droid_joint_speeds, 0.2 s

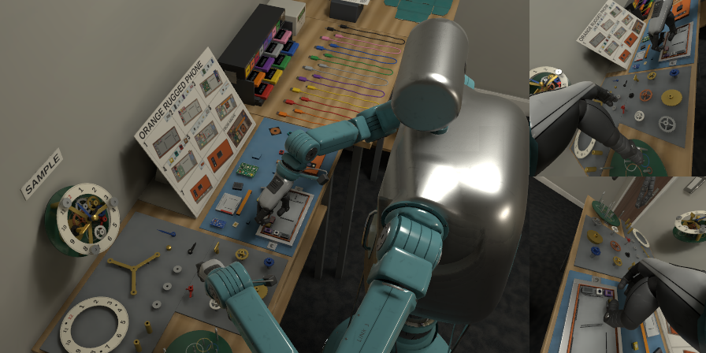R joints 36 23 -53 112 38 -72 4, 409 -14 47, 0 1 -100, 54 84 1, 15, tips 17 26 106, 17 68 108, 7 44 74. L joints 22 73 -20 123 76 -59 -3, 422 302 149, 0 0 -100, -77 64 0, 96, tips 15 12 123, 21 -106 124, 4 -106 125. Torso joints 317. Base. Camera 88 891 1253, 24 -64 -73, -94 -34 -1

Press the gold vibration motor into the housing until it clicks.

[-0.16, -0.07, 0.08, 0.12, -0.53, -0.17, 0.61, 0.85, 0.000, 0.000, 0.000, 0.000, 0.000, 0.000, 0.000, 0.000, 0.000, 0.00, 0.00, 0.00, 0.00, 0.00, 0.00, 0.00, 0.00, 0.000, 0.000, 0.000, 0.000, 0.000, 0.000, 0.000, 0.000, 0.000, 0.000, 0.000, 0.000, 0.00]
